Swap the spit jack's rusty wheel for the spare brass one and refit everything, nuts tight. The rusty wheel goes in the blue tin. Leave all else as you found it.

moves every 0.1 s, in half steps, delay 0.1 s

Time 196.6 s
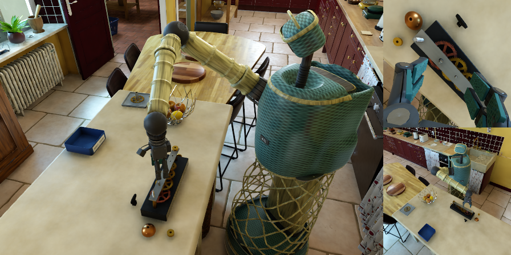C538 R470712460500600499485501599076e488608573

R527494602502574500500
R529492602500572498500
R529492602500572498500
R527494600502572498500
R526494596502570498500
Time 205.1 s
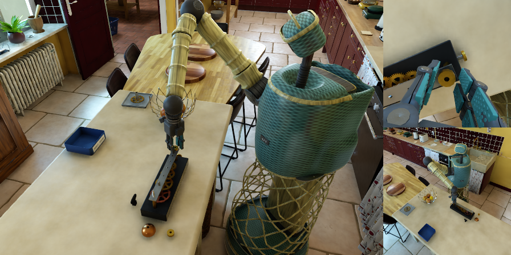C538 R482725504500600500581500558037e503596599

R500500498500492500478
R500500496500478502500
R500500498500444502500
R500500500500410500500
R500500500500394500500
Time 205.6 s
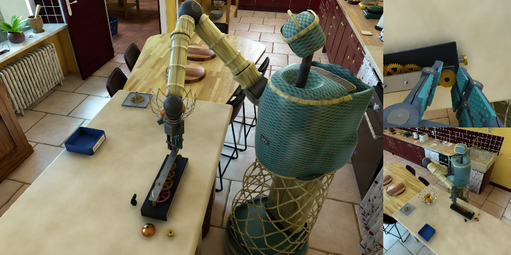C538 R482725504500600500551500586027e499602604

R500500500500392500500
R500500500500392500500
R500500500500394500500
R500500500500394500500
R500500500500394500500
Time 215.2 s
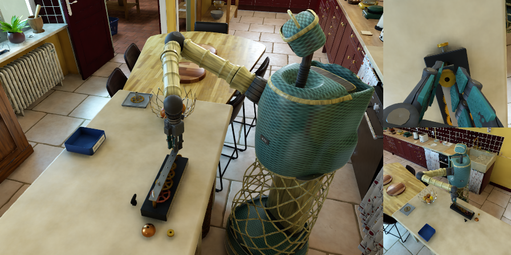C538 R482724504500600500583499444025e480644622

R500500498500446502500
R500500498500482502500
hold
hold
R500500500500544500512
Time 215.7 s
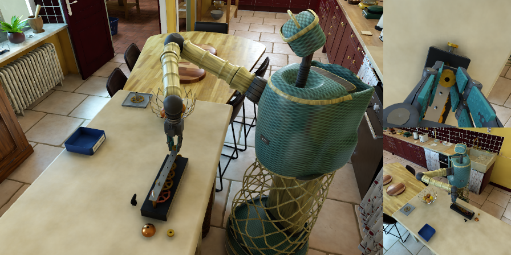C538 R482724504500600500597499476025e480645622

R500500500500590500500e504490498
R500500500500604500500
R500500500500604500500
R500500500500604500500
R502498498500604500500
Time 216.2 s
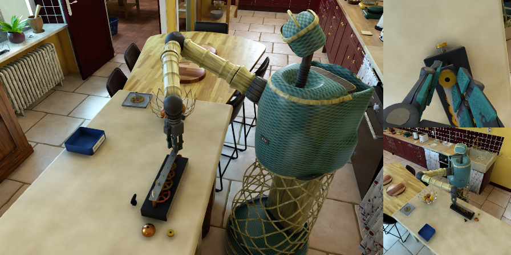C538 R482725504500600500548500412037e481641622

R502498498500602500500
R500498500500602500500
R500500500500602498500
R500500500500604498500e506486495
R502500500500604500500
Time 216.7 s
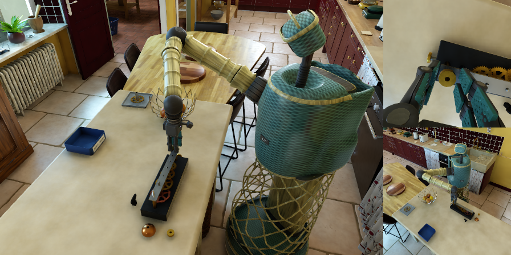C538 R482724504500600500453500412037e483635620

R502500498500604500500
R502498498500602500500
R500498500500604500500
R500498500498602500500
R500500500500602500500
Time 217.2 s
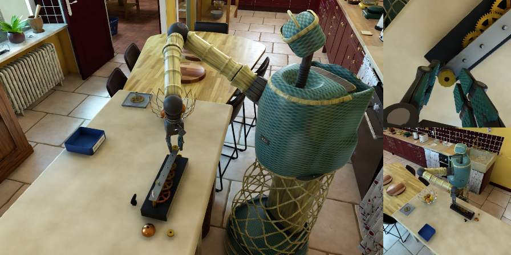C538 R482724504500600500400500492037e486627618

R502500498500602500500
R502498498500604500500
R502498500500604500500
R500500500500604500500e515470487
R500500498498602500500
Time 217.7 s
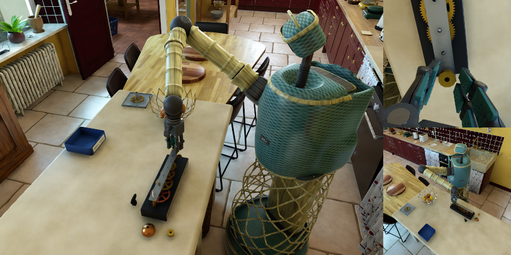C538 R482724504500600500439500579037e491618613

R500500500498604500500
R502498500500608500500
R502498498500608498500
R500498498500608498500
R500500500500608500500
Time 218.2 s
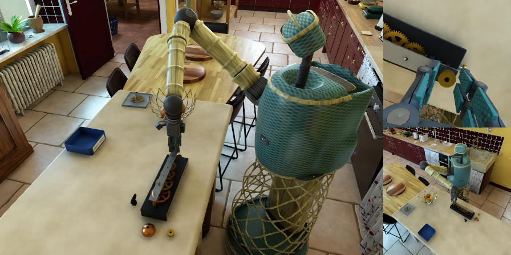C538 R482725504500600500535500594037e497606607

R502500500500600500500
R502498498500562500500
R500498498500522500500
hold
hold
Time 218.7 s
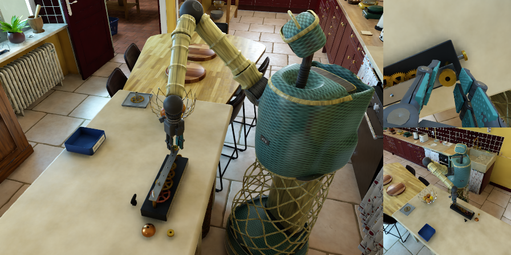C538 R482724504500600499582500558037e502598601

R502500500502490500478
R504500500502476500500
R502500500500444500500
R502500502500410500500
R502500502500396500500
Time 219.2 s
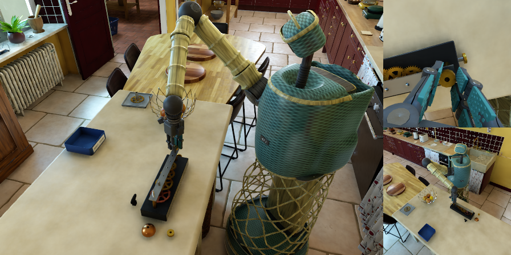C538 R482724504500600500560500580025e498604605

R502500502500394500500
R502500502500392500500
R502500502500390500500
R502500502500392500500
R502500502500392500500
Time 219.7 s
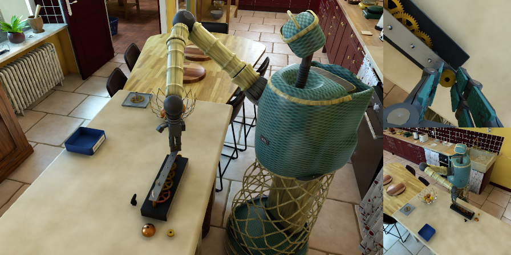C538 R482724504500600500463500593025e491616613

R500500504500394500500
R500500504500396500500
R500500504502398500500e481540518
R500500504502398500500
R500500504502398502500
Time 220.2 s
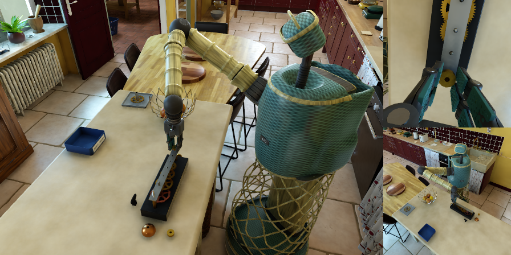C538 R482724504500600500402500519025e486627618

R500500504500398502500
R498500504500398500500
R498500504502396500500
R498500502502396502500
R498500502502398502500
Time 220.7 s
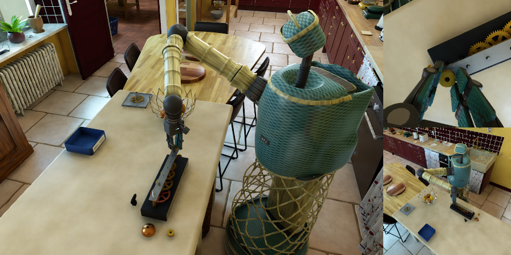C538 R482724504501600499430500429025e484634620

R498500502502398502500
R498500502500396502500
R498500502500398502500e491528507
R498500502500398502500
R498500502500398502500
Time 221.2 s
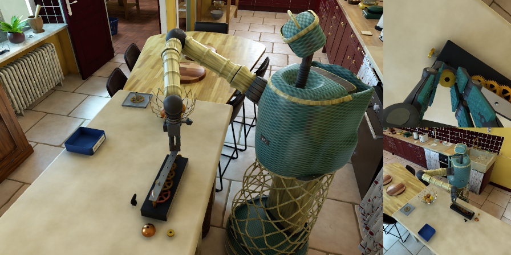C538 R482724504500600500519499402025e481641622

R500500502502398502500
R500500502502398502500
R500500502502396502500
R500500502500406502500
R500500502500444500500e496516502
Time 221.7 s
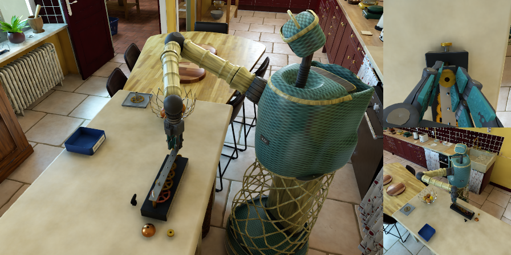C538 R482724504500600500592500460025e480645623

hold
hold
R500500500502508502512
R500500500502542500500
R502500500500580500500
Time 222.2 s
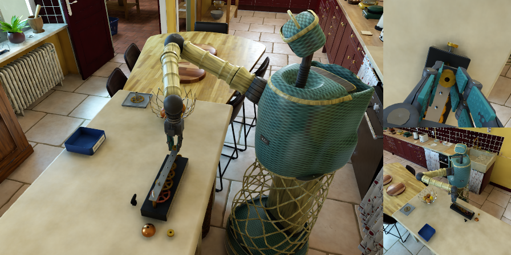C538 R482724504500600500595500469035e480645622

R502500500500598500500
R502498500500598500500
R500498498500598500500e504486498
R500500498500600500500
R500502500498600498500
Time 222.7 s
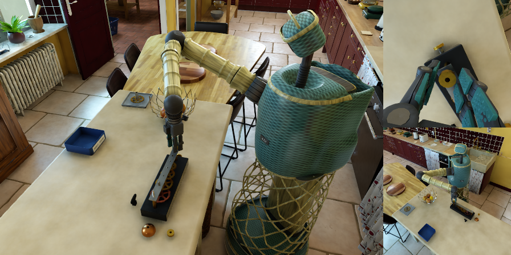C538 R482724504500600500533500406037e481640621

R502498500498600500500
R502498500500600500500
R500498498500600500500
R500500498500600500500
R502500500500602498500
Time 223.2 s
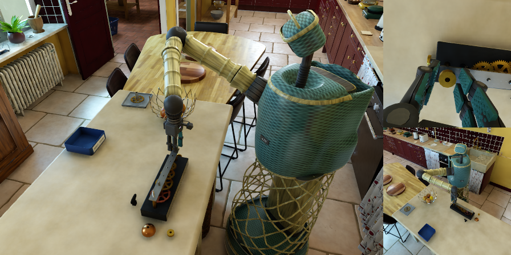C538 R482724504500600500442500419037e484633619

R502498500500604498500e508480495
R500498500500604500500
R500500498500606500500
R502500498500604500500
R500498500500604500500
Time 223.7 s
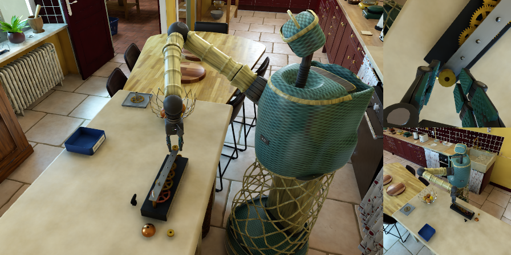C538 R482725504501600500400501506037e487626617

R500498500500604500500
R502500500500604500500
R502500498500604500500e515468487
R500498498500604500500
R500498500500604500500
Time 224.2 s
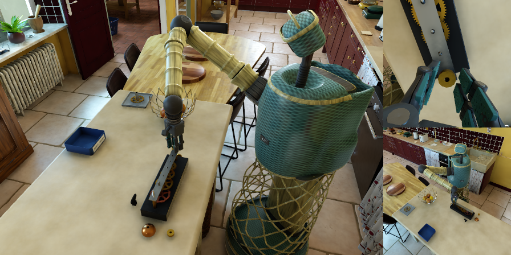C538 R482725504500600500451500587037e491617613

R500500500500604500500
R502500500500606500500
R502498498500604500500
R502498498500604500500
R500498500500604500500
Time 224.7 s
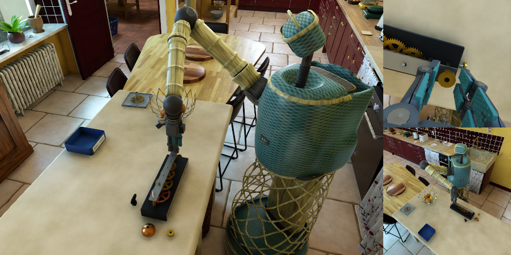C538 R482724504500600500547500588037e498604605

R500500500500604500500
R500500498500580500500e525464468
R500498498500538500500
hold
hold
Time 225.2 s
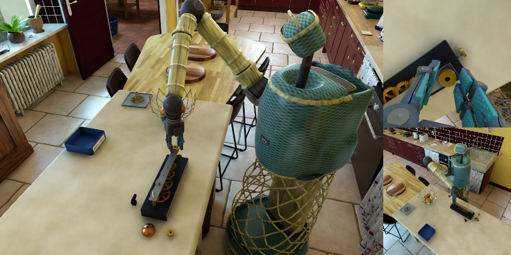C538 R482724504500600500592500540037e504596599

R502500500
hold
R502500500500498500478
R500500500500492500500
R502500500500480500500
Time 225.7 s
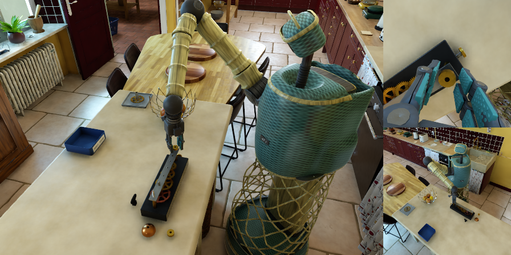C538 R482724504500600500591500541028e503596599

R502500500500446500500
R502500500500412500500
R502500500500398500500
R502500500500394502500
R502500498500396502500
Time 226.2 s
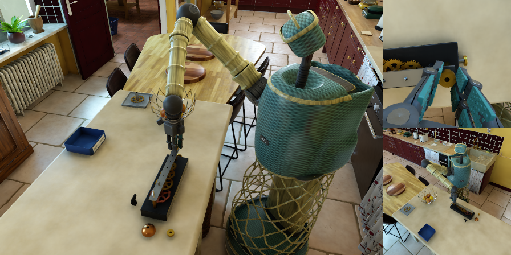C538 R482724504500600500544500590025e496607607

R500500498500396500500
R500500498500396498500
R502500498500396500500
R502500498500396500500
R502500498500396500500
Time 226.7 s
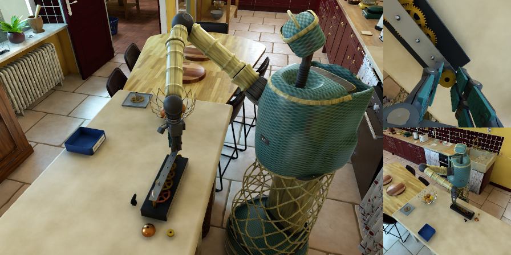C538 R482724504500600500449500586025e490618614

R502500498500396500500
R502500498500396500500e481540516
R502500498500396500500
R504500498500396500500
R504500498500394500500
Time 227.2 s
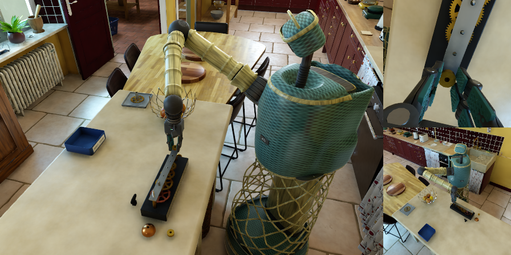C538 R482724504500600500400500504025e486628618

R504500498500396500500
R504500498500396500500
R504500498500396500500
R504500500500396500500
R504500500500394502500e489532509
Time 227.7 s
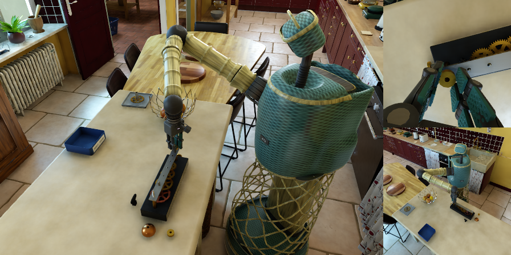C538 R482724504500600500443500418025e483635620

R504500500500396502500
R504500500500396500500
R504500500502396500500
R504500500502398500500
R504500500502398500500
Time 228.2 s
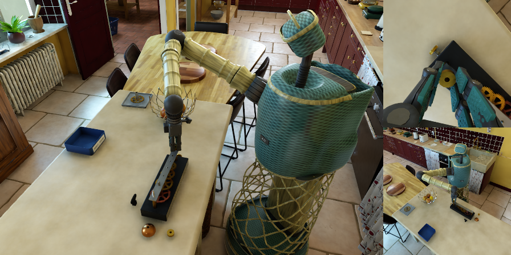C538 R482724504499600500538500407025e481642622

R504500500502400500500
R504500500500400500500
R502500502500402500500e495524506
R502496502502436500500
R502490500502476498500
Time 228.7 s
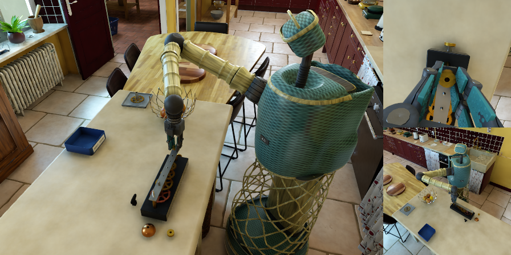C538 R482724504499600499596500474025e480646623

R504490500
R502496500500500500500
hold
hold
R500472502500506500500
